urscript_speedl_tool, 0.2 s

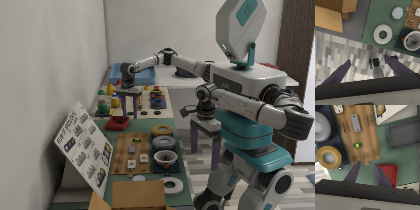R -156 660 1580, 1 100 0, -94 1 34, 52. L 165 608 1038, 0 100 0, -43 0 90, 128. Base. Camera 778, 0 36 93, 100 1 0

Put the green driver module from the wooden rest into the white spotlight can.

speedl(in_tool([0.152, -0.157, 0.014, 0.02, 0.02, -0.08]), a=5) # right
rq_move(152) # right
speedl(in_tool([0.000, 0.000, 0.000, 0.00, 0.00, 0.00]), a=5) # left
rq_move(0) # left
set_base([0.000, 0.000, 0.00])
